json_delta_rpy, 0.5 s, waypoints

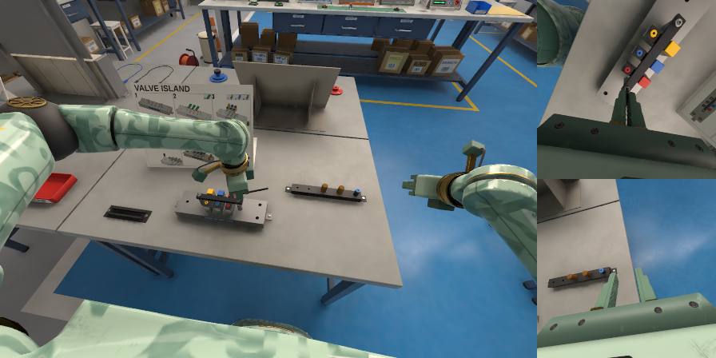R 502 -321 177, 64 0 -77, 0 -100 0, 30. L 450 144 112, 0 1 -100, 93 37 1, 4. Base. Camera 136 12 601, 61 9 -78, 15 -99 0

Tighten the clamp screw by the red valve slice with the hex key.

{"right": {"position": {"x": 0.3, "y": -0.3, "z": -0.3}}, "left": {"position": {"x": -2.8, "y": -0.4, "z": -1.5}, "rotation": {"roll": -0.6, "pitch": 0.2, "yaw": -27.7}, "grip": 0.00}}
